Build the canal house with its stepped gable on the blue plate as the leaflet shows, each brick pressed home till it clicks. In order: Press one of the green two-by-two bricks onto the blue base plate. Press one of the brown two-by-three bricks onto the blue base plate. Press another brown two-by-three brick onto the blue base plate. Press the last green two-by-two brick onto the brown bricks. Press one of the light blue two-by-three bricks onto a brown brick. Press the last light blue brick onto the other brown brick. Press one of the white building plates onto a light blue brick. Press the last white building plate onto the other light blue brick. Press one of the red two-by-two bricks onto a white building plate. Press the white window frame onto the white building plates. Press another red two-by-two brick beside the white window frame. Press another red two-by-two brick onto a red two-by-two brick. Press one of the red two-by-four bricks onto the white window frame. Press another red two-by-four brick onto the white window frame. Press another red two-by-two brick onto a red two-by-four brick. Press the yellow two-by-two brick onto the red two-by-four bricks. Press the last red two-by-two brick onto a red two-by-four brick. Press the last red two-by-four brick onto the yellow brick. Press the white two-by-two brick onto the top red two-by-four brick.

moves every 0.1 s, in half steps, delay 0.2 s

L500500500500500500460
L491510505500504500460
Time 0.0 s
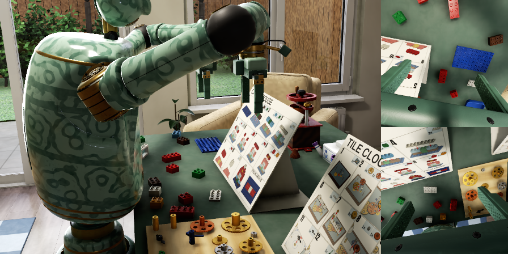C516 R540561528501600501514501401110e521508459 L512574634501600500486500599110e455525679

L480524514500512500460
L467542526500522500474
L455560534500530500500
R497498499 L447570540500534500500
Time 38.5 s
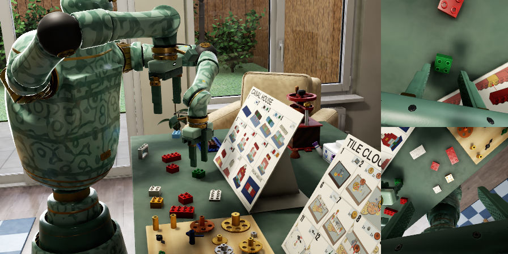C516 R485561535501600500463500407110e434508485 L504622588500600500560500580048e514543656

L499518498
L497536497499502498500
L495542498
L497538497497502499500
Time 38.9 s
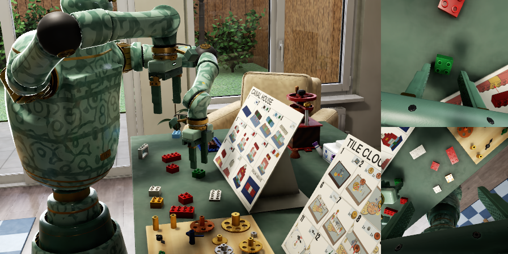C516 R485561535501600500463501407110e434508484 L504626588500600500561500579048e514545655

L497522499
hold
L501500502
L501500502500500500460
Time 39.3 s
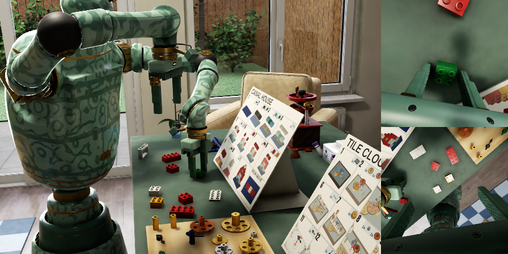C516 R485561535501600500463501407110e434508484 L504631587500600499562501579048e513549655

L500498500500500500460
L500498500500500500469
hold
L498496501
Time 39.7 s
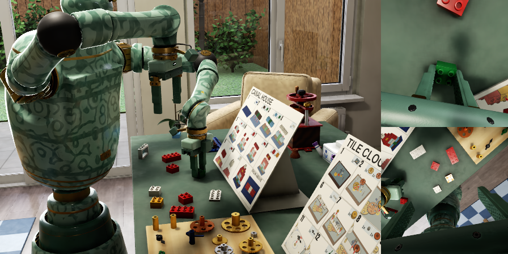C516 R485561535501600500463501407110e434508484 L504631587500600499562501579030e513549655

L499478503500502500500
L500458506500506500500
L502450527500512500500
L507450551501518502500
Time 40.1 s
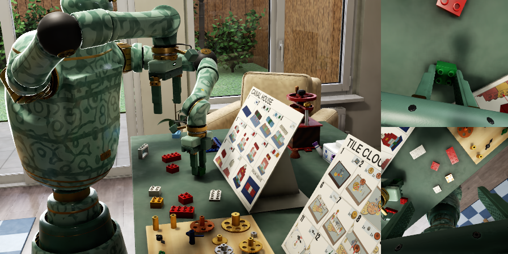C516 R485561535501600500463501407110e434508484 L504626588500600498563501577030e514546656

L510462577501522502500
L513476596503524501500
L514488604503526501500
L515496606503526501500
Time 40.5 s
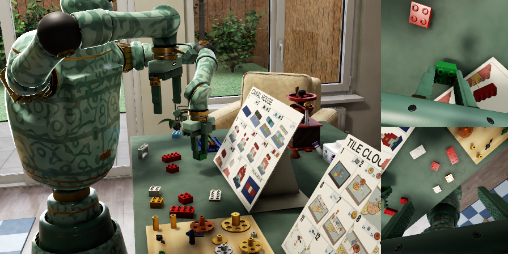C516 R485561535501600500463501407110e434508484 L506618604500600499575501566030e511541673

L514500604500526500500
L513500606500526500500
L514500604503526501500
L515500606503526501500
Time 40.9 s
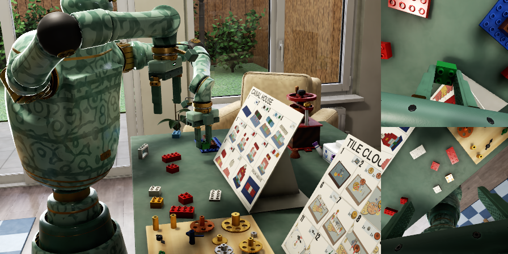C516 R485561535501600500463501407110e434508484 L510618626500600498587501550030e500542696

L515500606502524499500
L515502606502526499500
L513504602502526499500
L514508593502522499500
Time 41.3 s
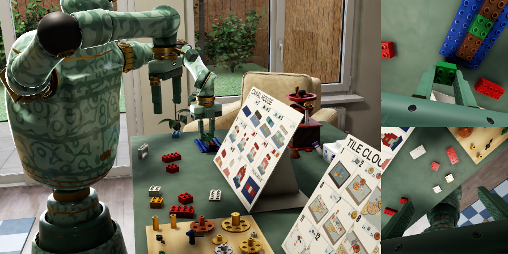C516 R485561535501600500463501407110e434508484 L514618650500600499595500532030e485543714

L511514573500518500500
L506518549500514500500
L503512525502508499500
L500504506
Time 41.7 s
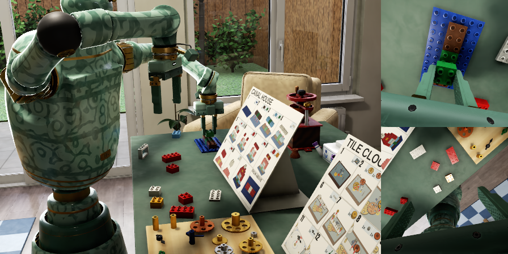C516 R485561535501600500463501407110e434508484 L517621666500600499598500518030e474544721

hold
hold
L498504501498500501500
L497510503
L499510503497500499500
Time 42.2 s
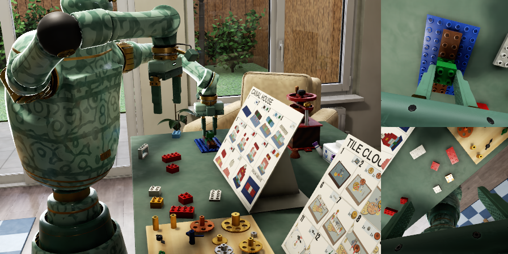C516 R485561535501600500463501407110e434508484 L517622667500600500599500517030e474544721

L500506500
L499502498
hold
L500500500
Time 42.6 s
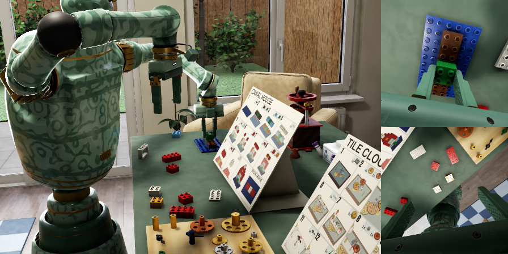C516 R485561535501600500463500407110e434508484 L517624667500600498599500517030e473544721

hold
L499500503
hold
L498500501
L497500499
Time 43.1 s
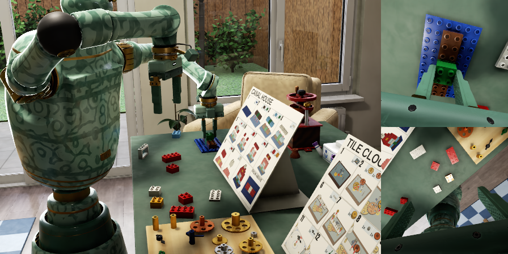C516 R485561535501600500463501407110e434508484 L517624667500600498599500517030e473544721

hold
L499500498
L499504498
L500510500
L498516501
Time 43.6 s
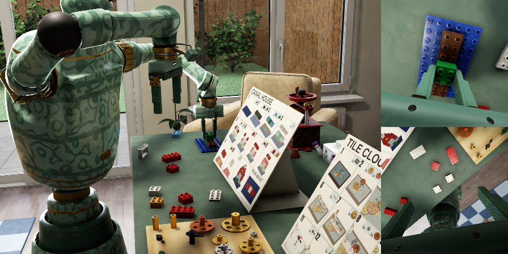C516 R485561535501600500463501407110e434508484 L517624667501600498599500517030e474544721

L499520503
L499516503
hold
L499504503
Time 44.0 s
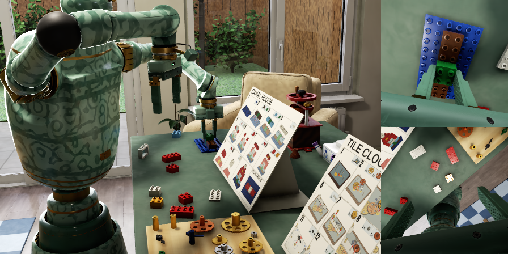C516 R484561535501600500463501407110e434508484 L517625667501600498599499517030e474544721

L498492501
L500490500
hold
hold
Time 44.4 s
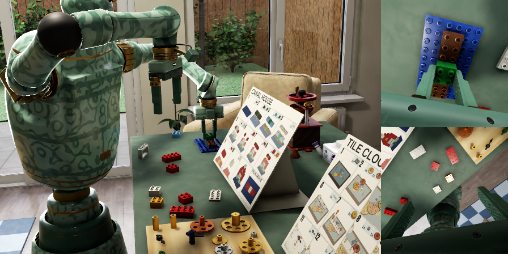C516 R485561535501600500463500407110e434508484 L517624667500600498599500517030e473544721

hold
L498502501
L498506501500500500518
hold
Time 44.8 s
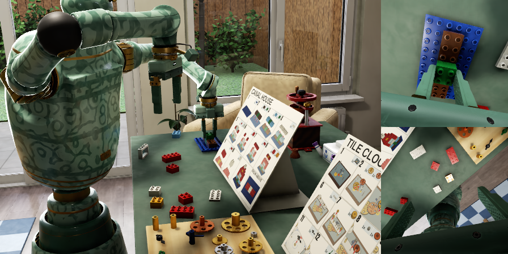C516 R485561535501600500463500407110e434508484 L517624667500600498599500517030e473544721

hold
hold
L500496500
L500476500
L499456496500498500500
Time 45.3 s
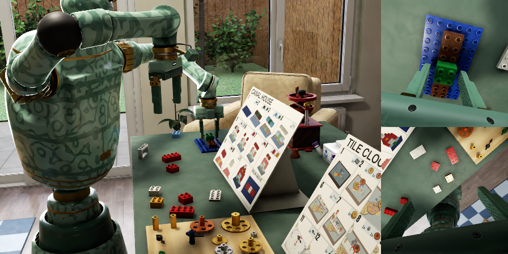C516 R485561535501600500463501407110e434508484 L517625667500600498599500517048e474544721

L491456478500492500500
L484470457502486499500
L476482432502480499500
L469488413501476502500e557494465
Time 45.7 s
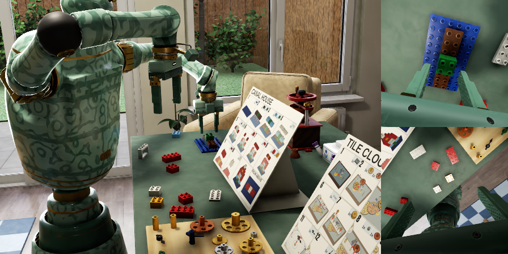C516 R484561535501600500463500407110e434508485 L515617664501600498598500521048e474543721

L463492405501474502500e569488452
L463496405500472500500e572490442
L463498403500472500500e573496433
L465498402500472500500e573496423
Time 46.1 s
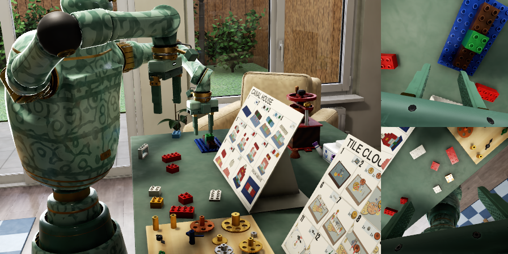C516 R485561535501600500463500407110e434508485 L508615645500600500592500539048e489541710

L465498402498470501500
L463498405498470501500
L463498403500472500500
L464498400500472500500
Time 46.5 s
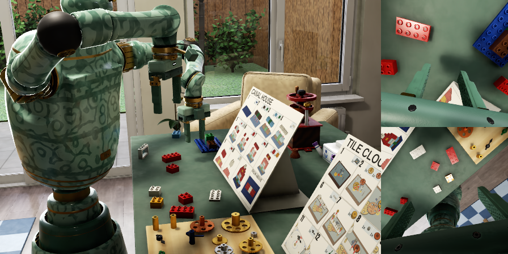C516 R485561535501600500463500407110e434508485 L500614624500600500581500558048e504540691

L465498404498472501500
L466498410498474501500
L473498429498478501500
L483498449497484499500
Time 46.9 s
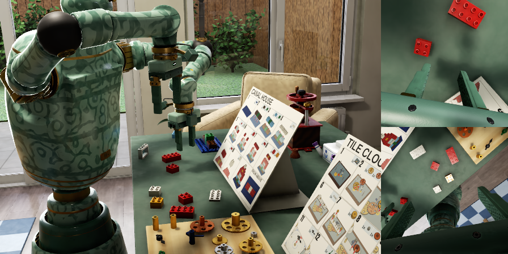C516 R485561535501600500463500407110e434508485 L492614603500600501568500574048e513539666

L491498471
hold
hold
hold
